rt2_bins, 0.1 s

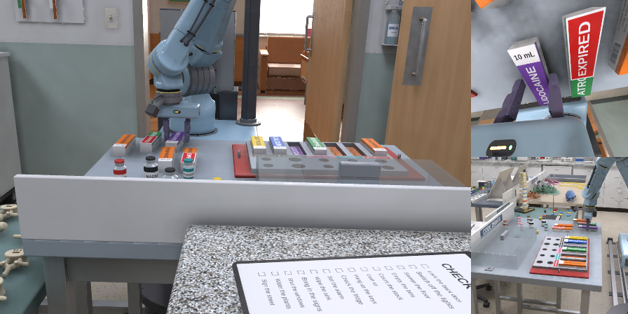R 370 -29 887, 0 0 -100, -7 -100 0, 41. Base. Camera 1495 142 1189, -95 0 -30, -1 100 3

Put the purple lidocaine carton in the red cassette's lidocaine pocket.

0 128 128 128 128 128 128 154 128 128 128
